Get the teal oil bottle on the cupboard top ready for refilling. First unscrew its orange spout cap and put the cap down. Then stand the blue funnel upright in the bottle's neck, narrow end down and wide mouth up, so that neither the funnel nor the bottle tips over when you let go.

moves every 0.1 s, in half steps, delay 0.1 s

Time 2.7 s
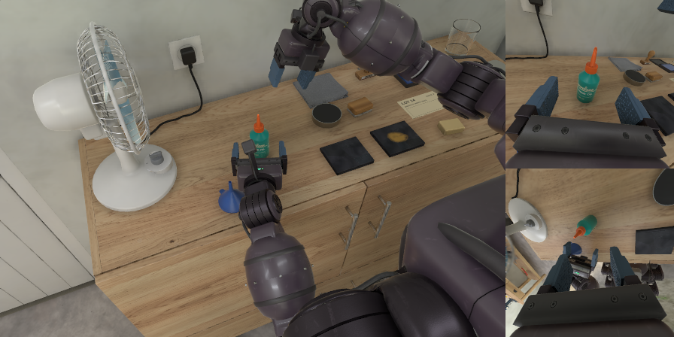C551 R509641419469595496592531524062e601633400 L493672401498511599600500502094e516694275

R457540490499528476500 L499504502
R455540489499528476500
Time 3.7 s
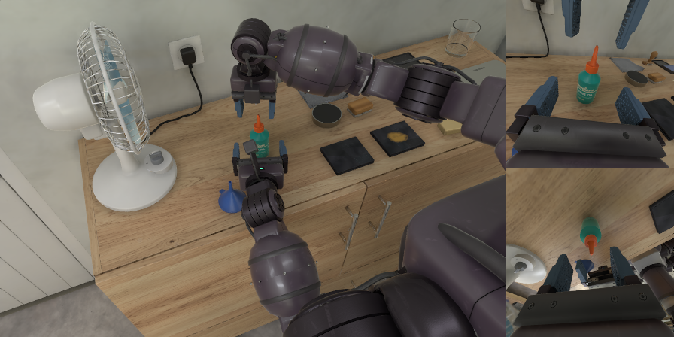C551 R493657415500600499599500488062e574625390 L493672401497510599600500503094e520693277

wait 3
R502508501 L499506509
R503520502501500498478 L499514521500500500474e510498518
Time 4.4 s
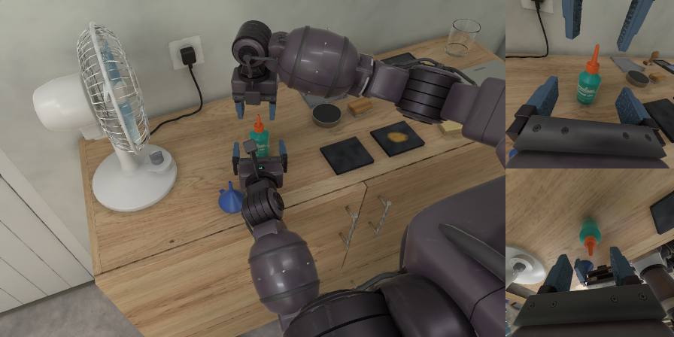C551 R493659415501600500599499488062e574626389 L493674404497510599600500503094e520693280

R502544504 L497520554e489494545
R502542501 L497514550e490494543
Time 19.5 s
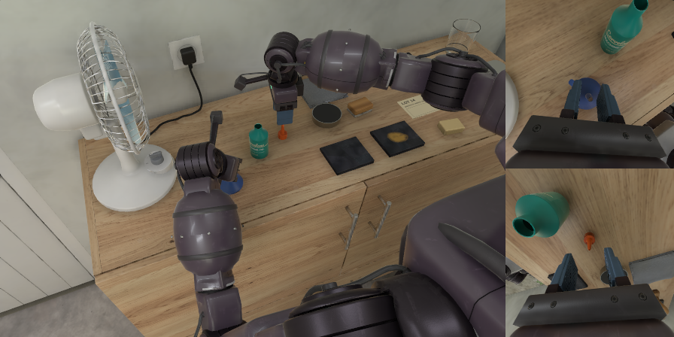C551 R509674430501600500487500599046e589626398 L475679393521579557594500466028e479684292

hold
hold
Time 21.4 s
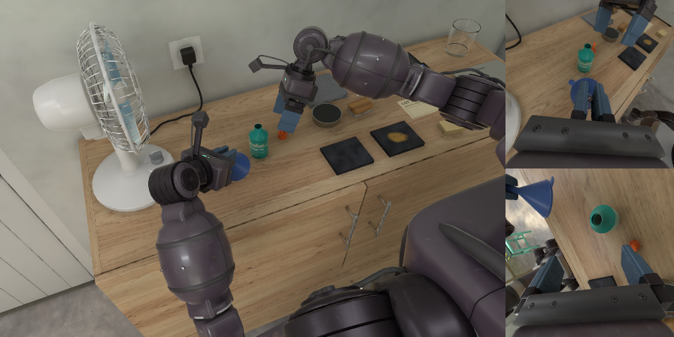C551 R508662412464586463495538593094e603640397 L478658383547545576585499448010e483687283

R490474470471510520500 L505466477529516483500
R492476471471512520500 L505466480529516483500
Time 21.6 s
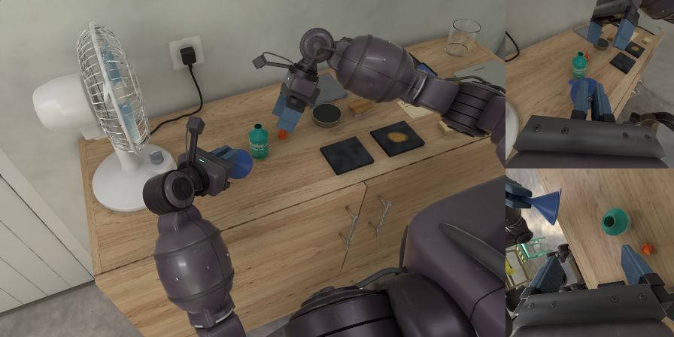C551 R507659409456578456495547588094e604643396 L479655381554534577582500443010e485688281

R490476470471510520500 L505470484529514483500
R489476472471510520500 L503476488529514480500
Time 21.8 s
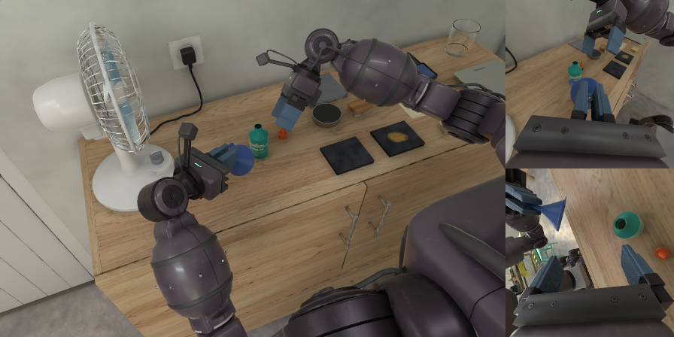C551 R506656406448570450495555583094e605646394 L479651378560522577579502438010e487689281

R488474474471512520500 L501476491528514477500
R490474475470512522500 L501476491526514476500
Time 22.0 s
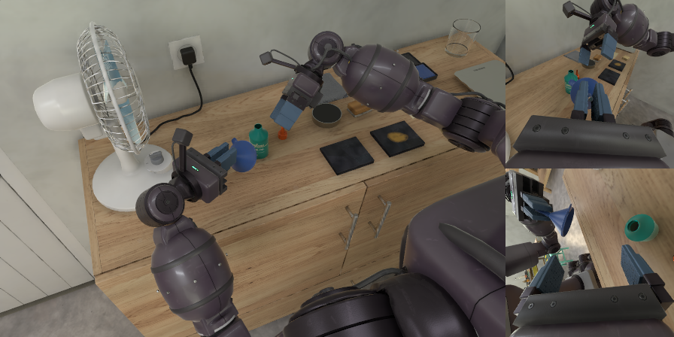C551 R505654402441560445493564577094e606650392 L479648377565510575575504435010e489689281

R490474475472510523500 L503476492525514478500
R488474474473510521500 L500476493527514479500
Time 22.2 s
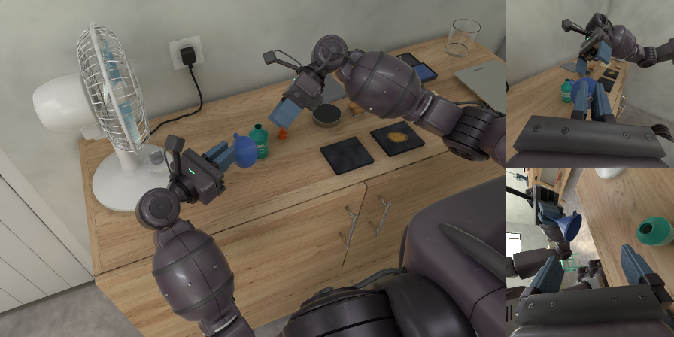C551 R504651400435549442491571570094e607654389 L480645376569496572572504431010e492690282

R488472474471512520500 L500476493528512477500
R488470474471512520500 L498476492528512477500
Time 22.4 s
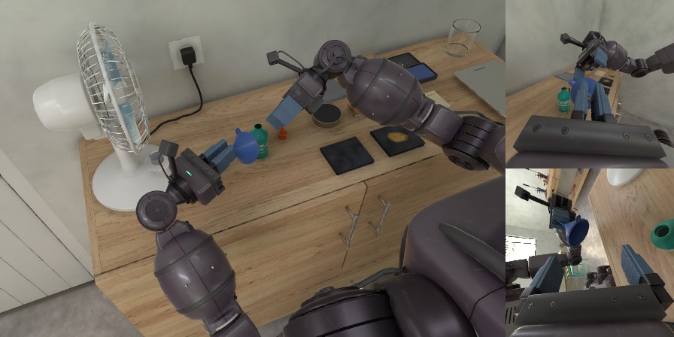C551 R502648397429538440488577563094e607658386 L480643375572484568569505428010e494690284

R488470474471510520500 L498476492527514479500
R485470474471510520500 L497476493527514479500e526498535
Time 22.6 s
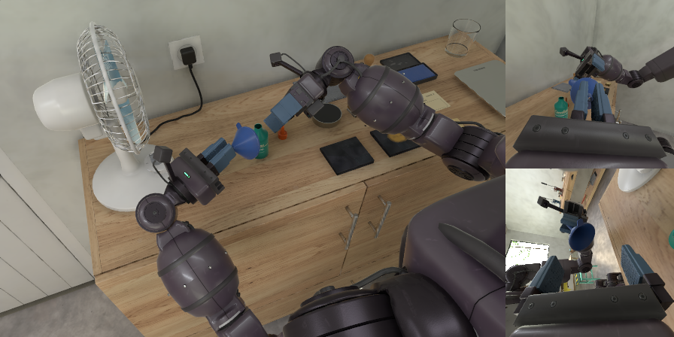C551 R501644394423523440484583553094e606664380 L479640374573468560566508425010e498690288

R487472475471510520500 L497476493526514476500
R489472479473512521500 L499478494525512478500
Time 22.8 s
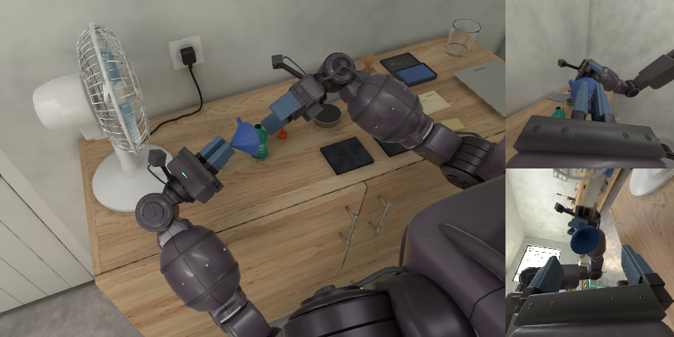C551 R500641392420514441481586547094e606666378 L479638373573459555563510423010e500690290

R490478482479508515500e486528458 L498482496519510484500
R493486489486506510500 L498488496514506490500
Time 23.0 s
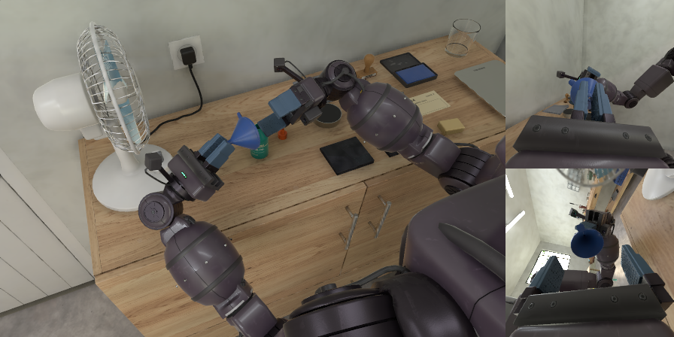C551 R498638389417500445475590537094e604671371 L479635373571446545560513421010e503690295

R496492495 L499494497508504495500
hold
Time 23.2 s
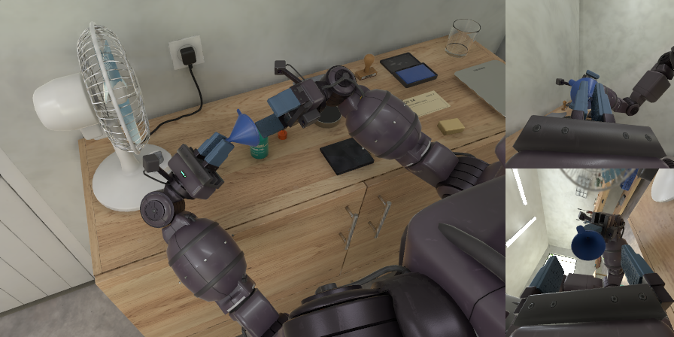C551 R498637388416496446473590534094e603672370 L479634372570443542559514421010e504689296

R500500500500500500500 L500500500500500500500
hold
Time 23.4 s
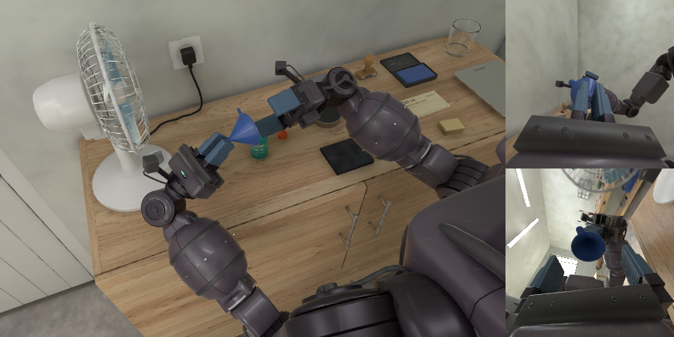C551 R498636388416495446473590534094e603672369 L479634372570442541559515420010e504689296

hold
hold
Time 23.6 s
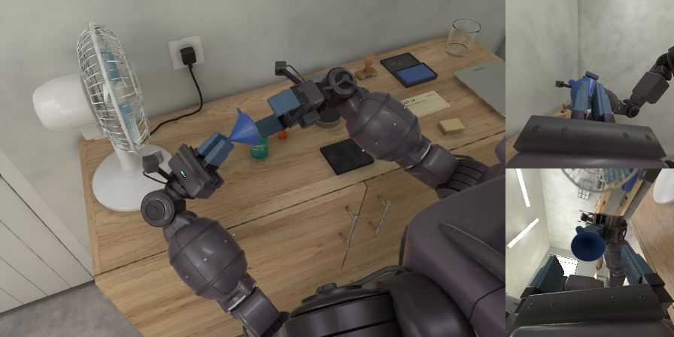C551 R498636388416495446473590534094e603672369 L479634372570442541559515420010e504689296

R491498492
R480496483497500501490
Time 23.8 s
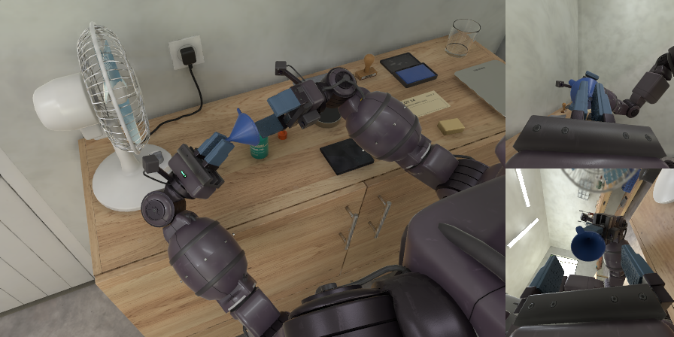C551 R497636387416495446473590534094e602672369 L479634372570442541559515420010e504689296

R466494475
R458494469
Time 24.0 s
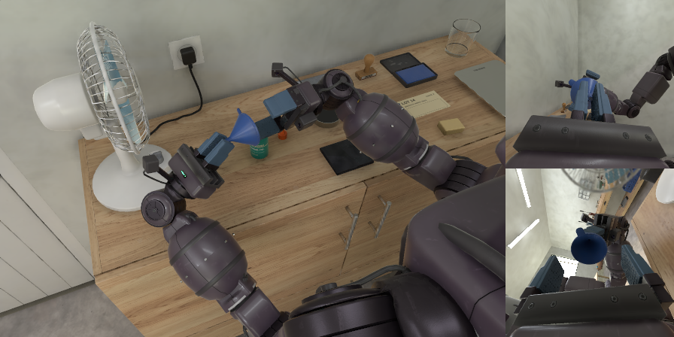C551 R495636386416494446473590533094e602672369 L479634372570442541559515420010e504689296

R458494469
R461496471
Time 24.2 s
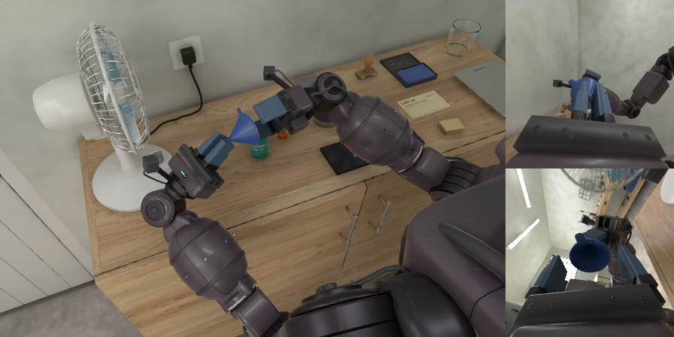C551 R490635382416494446472590533084e599671368 L479634372570442541559515420010e504689296

R470498479
R481498488
